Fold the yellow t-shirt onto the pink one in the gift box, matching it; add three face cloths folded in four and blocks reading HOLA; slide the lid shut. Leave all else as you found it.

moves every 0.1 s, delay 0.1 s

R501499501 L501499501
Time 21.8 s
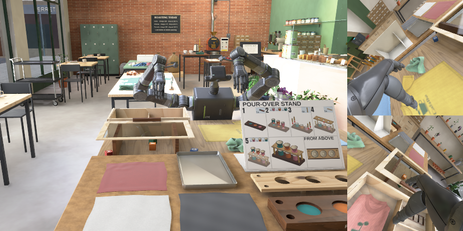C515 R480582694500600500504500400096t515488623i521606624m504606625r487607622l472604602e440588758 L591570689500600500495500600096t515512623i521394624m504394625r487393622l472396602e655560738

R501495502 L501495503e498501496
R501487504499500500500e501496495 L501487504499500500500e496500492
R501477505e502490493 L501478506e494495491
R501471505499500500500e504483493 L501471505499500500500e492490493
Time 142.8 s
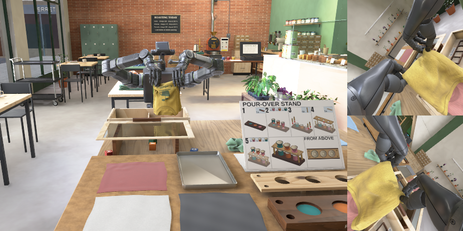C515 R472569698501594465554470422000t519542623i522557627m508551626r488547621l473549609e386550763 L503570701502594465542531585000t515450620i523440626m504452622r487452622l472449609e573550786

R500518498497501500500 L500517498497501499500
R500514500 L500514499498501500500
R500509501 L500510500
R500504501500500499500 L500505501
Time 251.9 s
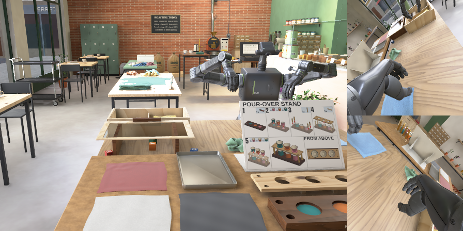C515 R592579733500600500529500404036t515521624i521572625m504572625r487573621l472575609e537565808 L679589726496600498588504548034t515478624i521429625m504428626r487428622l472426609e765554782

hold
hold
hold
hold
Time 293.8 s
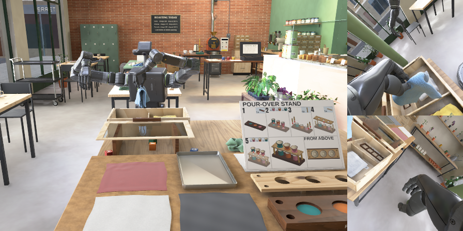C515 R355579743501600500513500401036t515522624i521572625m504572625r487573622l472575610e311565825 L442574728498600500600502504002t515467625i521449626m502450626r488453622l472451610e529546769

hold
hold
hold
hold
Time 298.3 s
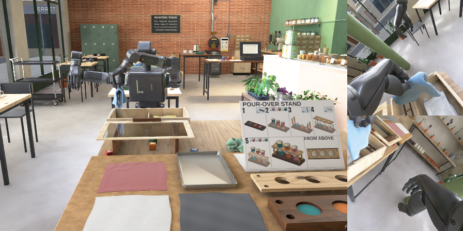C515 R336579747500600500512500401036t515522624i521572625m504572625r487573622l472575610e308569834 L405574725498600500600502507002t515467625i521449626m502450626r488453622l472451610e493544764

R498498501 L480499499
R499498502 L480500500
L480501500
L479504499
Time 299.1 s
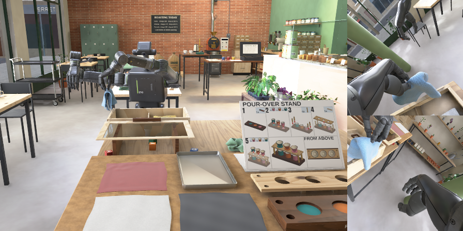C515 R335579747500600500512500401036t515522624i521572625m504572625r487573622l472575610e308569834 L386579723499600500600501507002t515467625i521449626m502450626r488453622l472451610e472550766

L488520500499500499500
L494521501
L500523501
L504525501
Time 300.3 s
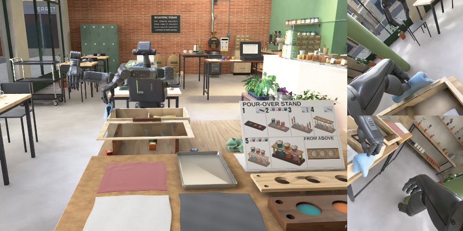C515 R335579747500600500512500401036t515522624i521572625m504572625r487573622l472575610e308569834 L394599723493600499600507507002t515467625i521449626m502450626r488453622l472451610e493559758

L529505503500500506500
L528507503500500505500
L527507502500500505500
L526507502500500506500
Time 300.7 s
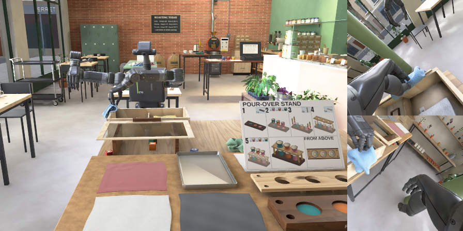C515 R335579747500600500512500401036t515522624i521572625m504572625r487573622l472575610e308569834 L406602724484599499598516507002t515467625i521449626m502450626r488453622l472451610e507562758

L526508502500500505500e529510502
L525508502500500505500e527510503
L525509502500500504500e526510504
L524510502500500504500m504514493
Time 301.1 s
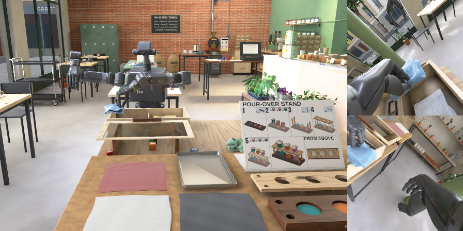C515 R335579747500600500512500401036t515522624i521572625m504572625r487573622l472575610e308569834 L414605724478598499597522507002t515466625i521449626m502450626r488453622l472451610e519566759

L524510502500500503500
L523511503500500503500
L523511503
L523511502500500502500m503514492
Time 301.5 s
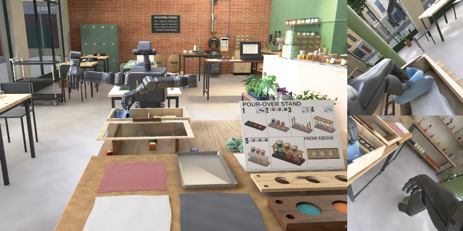C515 R335579747500600500512500401036t515522624i521572625m504572625r487573622l472575610e308569834 L424610725474596499596526507002t515466625i521448626m502450626r488453622l472451610e529571761

L523511502
L522513502t506454475e519508508
L521514502
L521514502
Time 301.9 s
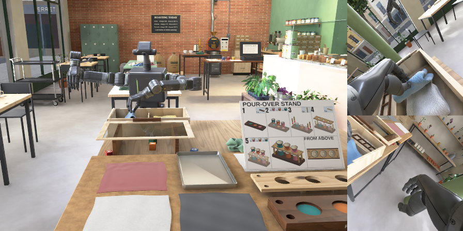C515 R335579747500600500512500401036t515522624i521572625m504572625r487573622l472575610e308569834 L432615725472596498596528507002t515466625i521448626m505449627r488453622l472451610e536575764

L521514502
L521514502
L518513502
L516512502500500499500
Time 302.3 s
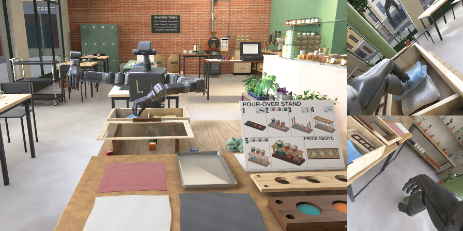C515 R335579747500600500512500401036t515522624i521572625m504572625r487573622l472575610e308569834 L439620726473596499596527507002t515466625i521448626m505449627r488453622l472451610e542579767

L512508502
L509506502
L505503501500500499500
hold
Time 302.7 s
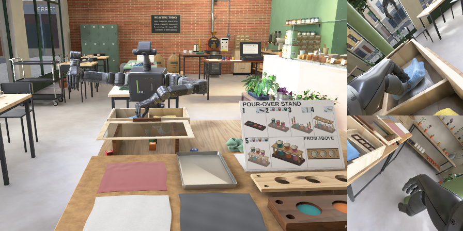C515 R335579747500600500512500401036t515522624i521572625m504572625r487573622l472575610e308569834 L443624726473596499596527507002t515466625i521448626m505449627r488453622l472451610e544581769

hold
hold
hold
L502501501
L502503501499500500500
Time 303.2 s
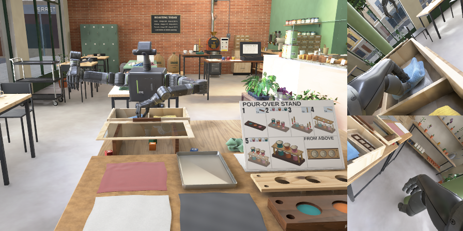C515 R335579747500600500512500401036t515522624i521572625m504572625r487573622l472575610e308569834 L444625726474597499596526507002t515466625i521448626m505449627r488453622l472451610e544580769

L502505501
L502505501
hold
hold
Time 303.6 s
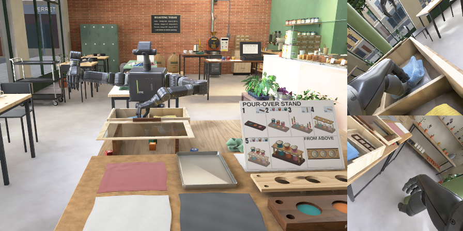C515 R335579747500600500512500401036t515522624i521572625m504572625r487573622l472575610e308569834 L444626726474597498596526507002t515466625i521448626m505449627r488453622l472451610e544581769

hold
Lt506455477
Lt504466484i498518491m500508494r499495500l499496500
Lt501489495i499500498m499494498r499485501l499490500
Lt500505499i500487500m499484500r500483500l500484500
Lt500508500i500487499m500486499r501489500
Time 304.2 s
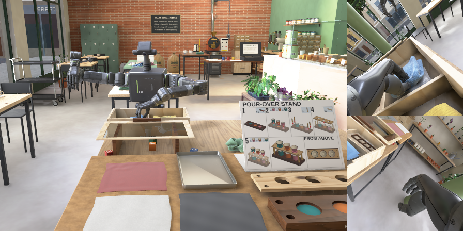C515 R335579747500600500512500401036t515522624i521572625m504572625r487573622l472575610e308569834 L444627726474597498596526507008t515465624i521443626m504442626r487441622l471442610e544581769

Lt500510501i500488499m500489499r501492499
Lt500507500i500494499m500497499l501495500
Lt500502500i500499500
Lm500502500
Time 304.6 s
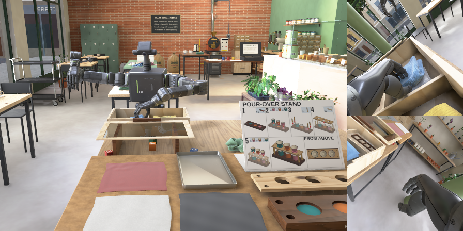C515 R335579747500600500512500401036t515522624i521572625m504572625r487573622l472575610e308569834 L444627726474597498596526507026t515473624i521432625m504432625r488433621l472432610e544581769

hold
Li500501500
hold
Lt500499500
Lt500499500
L501499501500501501500t500499500
Lt500501500
Lt500501500
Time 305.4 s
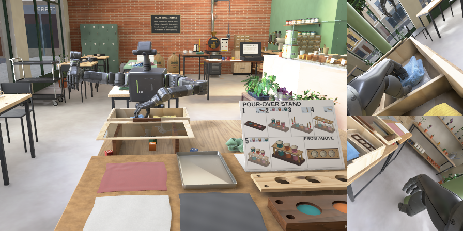C515 R335579747500600500512500401036t515522624i521572625m504572625r487573622l472575610e308569834 L444627726474596498596526506024t515472624i521434625m504434625r488433621l473432610e544582769

L501499500
hold
hold
R506499498 L500492501500499498500t500506500i500495500m500495500r500495500l500494500e498490499
R511499495 L500485501500499496500t500507500e495483497
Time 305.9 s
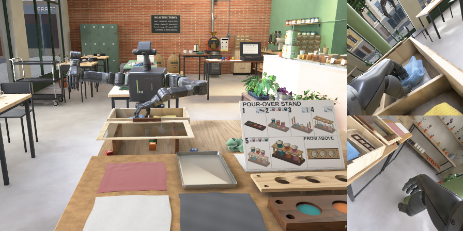C515 R336579747500600500512500401036t515522624i521572625m504572625r487573622l472575610e308569834 L444625726475597498597525507029t515475624i521431625m504432625r488431621l473429610e544581769

R517499492 L499475501500500494500e493478496
R521499491 L499471500500500493500t500502500e491477496
R526498489 L499465499500499493500t500499500e492474498
R529498489 L502463498500497493500t500499500e492473499
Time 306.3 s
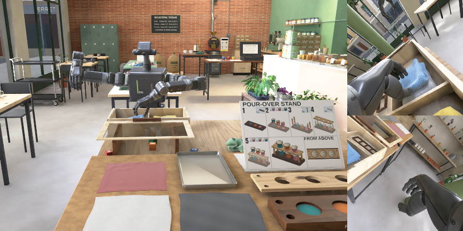C515 R343579743500600500512500401036t515522624i521572625m504572625r487573622l472575610e310567829 L444615726483599498598517507035t515479624i521429625m504429625r488428621l473426610e541572768

R531499488 L504463497501494494500e494474501
R532499488499501500500 L507463495501491494500e495473503
R533498488499502500500 L510463493501489495500e497473505
R533499490e510491480 L512465492501487495500
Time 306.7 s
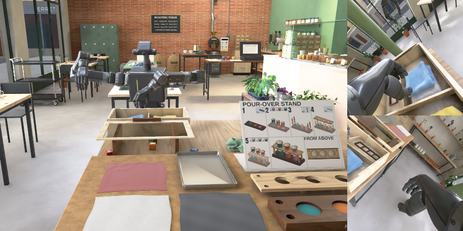C515 R355579738500600500511500401036t515522624i521572625m504572625r487573622l472575610e313565821 L446601724492600498598509518034t515478624i521429625m504429625r488428621l473426610e539561769

R530499490500501500500 L513468491501486496500
R527497491500501500500 L512471491500486497500
R521499494 L511479493500489498500
R516499496500501500500 L508485494500492499500
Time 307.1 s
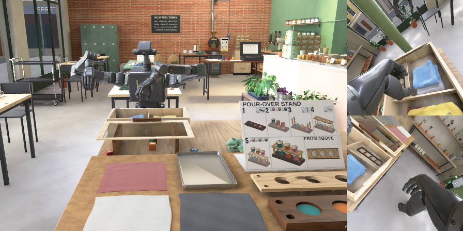C515 R366579734500600500509500400036t515522624i521572625m504572625r487573622l472575610e317561814 L451590720496600498593504537034t515478624i521429625m504429625r488428621l473426610e539553771

R508499498 L505492497
R504499500 L502496500500498500500
hold
hold
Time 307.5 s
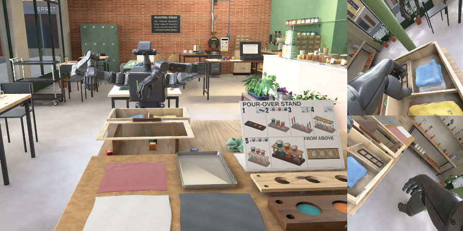C515 R368579734500600500509500400036t515522624i521572625m504572625r487573622l472575610e318561813 L452589719497600498592504539034t515478624i521429625m504429625r488428621l473426610e540552772

hold
B500502500
R500499501 B501506500
B502514500
B503522499
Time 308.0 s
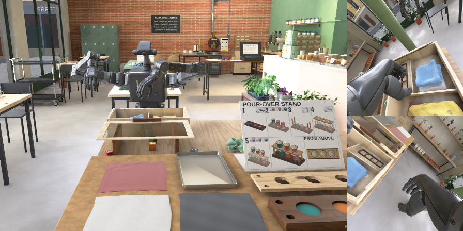C515 R369579734500600500509500400036t515522624i521572625m504572625r487573622l472575610e320561812 L454588719497600498592504539034t515478624i521429625m504429625r488428621l473426610e542552771

B503529499
B504536499
B505542500
B506549499
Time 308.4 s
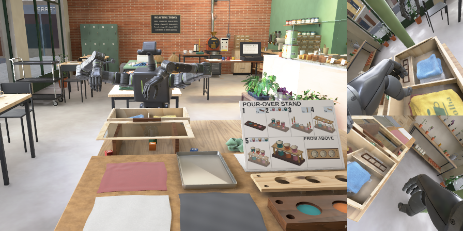C515 R383579730500600500509500400036t515522624i521572625m504572625r487573622l472575610e334561809 L468589715497600498592504539034t515478624i521429625m504429625r488428621l473426610e556552768

B506554499
B507560498
B507564499
B508568499
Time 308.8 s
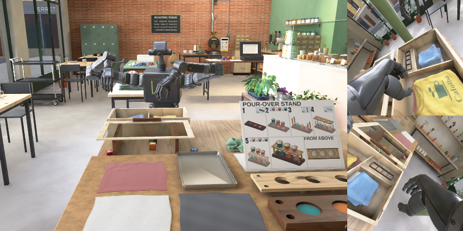C515 R403579726500600500508500400036t515522624i521572625m504572625r487573622l472575610e357561804 L487589710497600498592504539034t515478624i521429625m504429625r488428621l473426610e579552762

B508570499
B509573498
B509574498
B509576498
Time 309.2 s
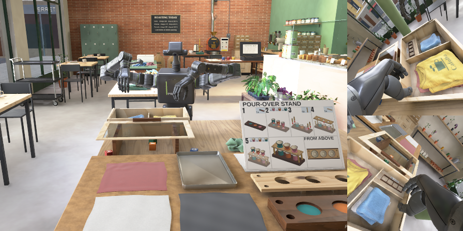C515 R431579719500600500508500400036t515522624i521572625m504572625r487573622l472575610e386561797 L516589703497600498592504538034t515478624i521429625m504429625r488428621l473426610e607552754

B509577498
B509576499
B508574499
B508572499
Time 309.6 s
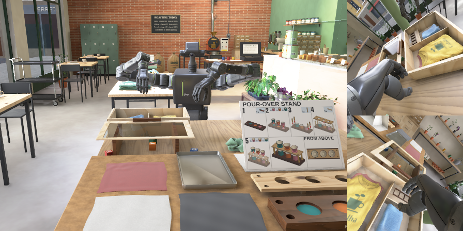C515 R462579711500600500508500400036t515522624i521572625m504572625r487573622l472575610e416561790 L546589696496600498592504538034t515478624i521429625m504429625r488428621l473426610e637552746

B508569498
B508565498
B507561499
B507556499
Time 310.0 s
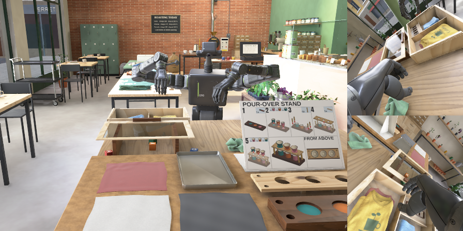C515 R489579705500600500507500400036t515522624i521572625m504572625r487573622l472575610e442561784 L572589688496600498593504537034t515478624i521429625m504429625r488428621l473426610e664552739

B506551499
B505544499
B504538499
B504532499
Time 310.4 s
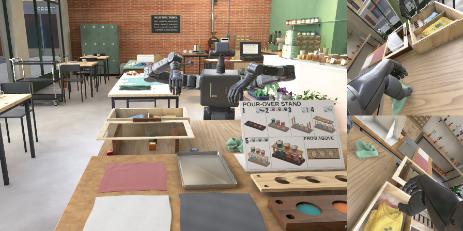C515 R508579700500600500507500400036t515522624i521572625m504572625r487573622l472575610e461561780 L592589683496600498593504537034t515478624i521429625m504429625r488428621l473426610e682552734

B503525499
B502517500
B501509500
hold
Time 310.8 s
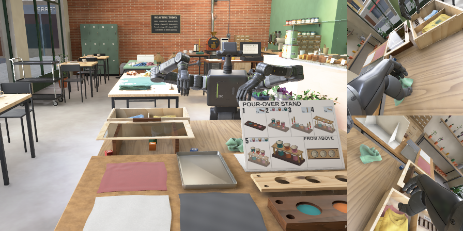C515 R517578697500600500507500400036t515522624i521572625m504572625r487573622l472575610e468561778 L601589681496600498593504537034t515478624i521429625m504429625r488428621l473426610e690552732

hold
hold
hold
hold
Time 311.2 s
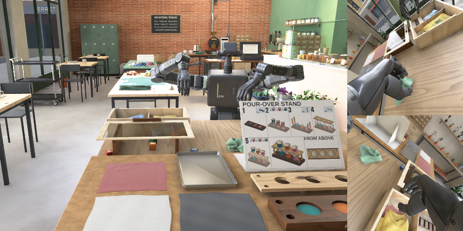C515 R517579698500600500507500400036t515522624i521572625m504572625r487573622l472575610e468561778 L600589681497600498593504537034t515478624i521429625m504429625r488428621l473426610e689552732

R508501498500501500500t500501500i500499500m500499500r500499500l501499500 L504501494500498500500
R515504495499503500500t501504500 L507502487500496500500
R523507491499504500500t500501500 L510504478500494501500
R529509487499505500500t500505499i500498500 L513506473500492501500
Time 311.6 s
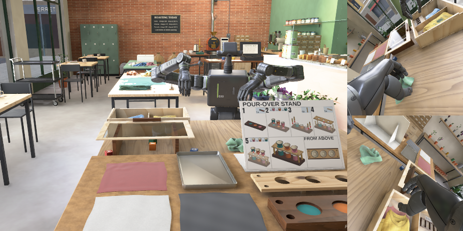C515 R521580696500600499503499400032t515524624i521571625m504572625r487572622l473574610e470561775 L603590676496600498591504541034t515478624i521429625m504429625r488428621l473426610e689553731

R534511485499506500500t500498500i500500501 L514507469499491501500
R536513484499507500500 L515508468499490500500
R536514483499507500500i500501500 L514509469499490500500e493503495
R536515482498507500500 L513509470500491500500e492504493
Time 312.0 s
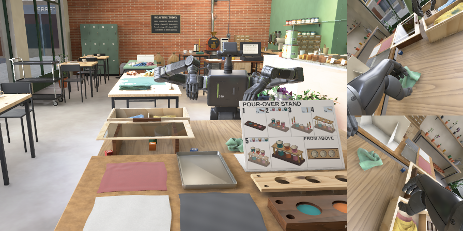C515 R535586689500600498495498400034t515523624i521571626m504571625r487572622l473574610e478559764 L608593664496600497585505553034t515478624i521429625m504429625r488428621l473426610e688556729

R535515482498507500500 L510510472500492501500e491505494
R533515482499506500500 L509510473500493501500
R532517482500506500500 L508511475499493500500
R533517481500507500500 L506511477499494500500
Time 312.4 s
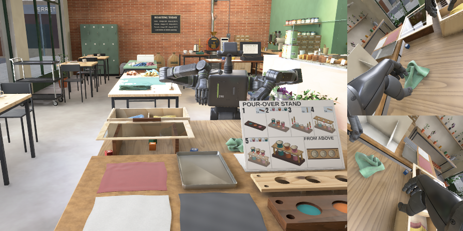C515 R547591682500600497487497401034t515522624i521571625m504571625r487572622l473574610e488559753 L612597654495600498580505560034t515478624i521429625m504429625r488428621l473426610e684558727

R532518481499507500500 L504512479499494500500
R531518480499507500500 L504513480500495500500
R530519480499507500500 L504513481500495499500
R530519479500507500500 L503513482499496500500
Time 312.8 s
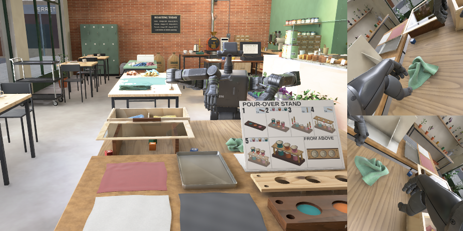C515 R559599674499600497477497403034t515522624i521571625m504571625r487572622l473574610e501560744 L614603645496600497575505566034t515478624i521429625m504429625r488428621l473426610e679561724

R529520479500507500500 L502514483499496500500
R528520479500506500500 L502514484499496500500
R525519481499506500500 L501513487500497500500
R522517483499505500500 L501512490500498500500
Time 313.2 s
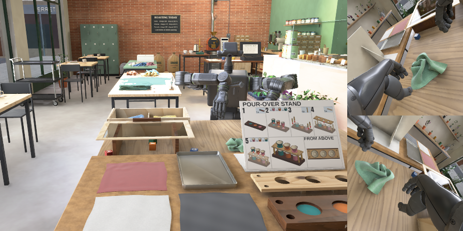C515 R572608665499600497468497405034t515522624i521571625m504571625r487572622l473574610e516564737 L615609637496600497571505570034t515478624i521429625m504429625r488428621l473426610e675565721

R516512487499504500500 L500509493
R511508491500503500500 L499506496499499500500e492503496
R505503496 L499502499e496500499
hold
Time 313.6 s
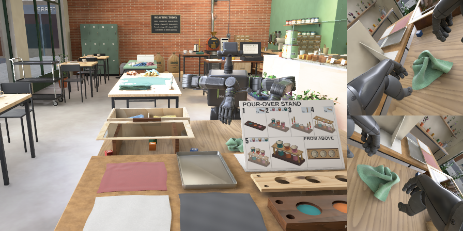C515 R578612660498600497464497407034t515522624i521571625m504571625r487572622l473574610e524566734 L615613634496600496570506571034t515478624i521429625m504429625r488428621l473426610e673567720

hold
hold
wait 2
R498499501 L498499502
R497499501
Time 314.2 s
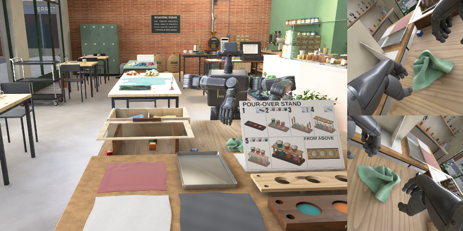C515 R577612660498600497464497407034t515522624i521571625m504571625r487572622l473574610e524566734 L615613634496600496570506571034t515478624i521429625m504429625r488428621l473426610e673566720

hold
hold
hold
R502503500499497500500 L498502499500501499500
R505508497499493500500 L498507496501502499500
